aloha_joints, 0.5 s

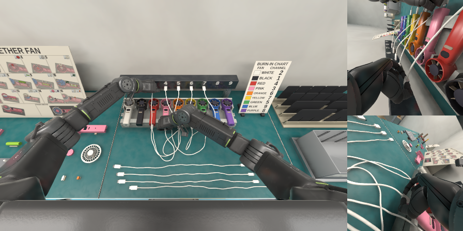R joints 36 16 -61 80 59 -52 -50, 473 46 47, 19 2 -98, -1 100 2, 2, tips 14 28 91, 17 48 92, 5 37 53, -8 36 46, -19 35 42. L joints 50 30 -60 68 84 -35 -90, 663 113 143, 66 -3 -75, 1 100 -3, 5, tips 15 -27 90, 16 -51 92, 5 -38 53, -8 -36 47, -18 -35 42. Torso joints 817. Base. Head 0 56. Camera 126 1 695, 56 0 -83, 0 -100 0
[0.877, 0.517, -1.039, 1.182, 1.471, -0.606, -1.575, 0.06, 0.015, -0.027, 0.090, 0.016, -0.051, 0.092, 0.005, -0.038, 0.053, -0.008, -0.036, 0.047, -0.018, -0.035, 0.042, 0.623, 0.284, -1.072, 1.402, 1.025, -0.906, -0.874, 0.03, 0.014, 0.028, 0.091, 0.017, 0.048, 0.092, 0.005, 0.037, 0.053, -0.008, 0.036, 0.046, -0.019, 0.035, 0.042, 0.817, 0.000, 0.000, 0.000, 0.000, 0.976]

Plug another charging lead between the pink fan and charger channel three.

[0.884, 0.492, -1.029, 1.133, 1.490, -0.606, -1.616, 0.00, 0.016, -0.036, 0.087, 0.017, -0.042, 0.088, 0.005, -0.038, 0.053, -0.008, -0.036, 0.047, -0.018, -0.035, 0.042, 0.571, 0.304, -1.041, 1.439, 0.974, -0.826, -0.805, 0.00, 0.016, 0.035, 0.088, 0.018, 0.039, 0.086, 0.005, 0.038, 0.054, -0.008, 0.036, 0.046, -0.019, 0.035, 0.042, 0.817, 0.000, 0.000, 0.000, 0.000, 0.975]
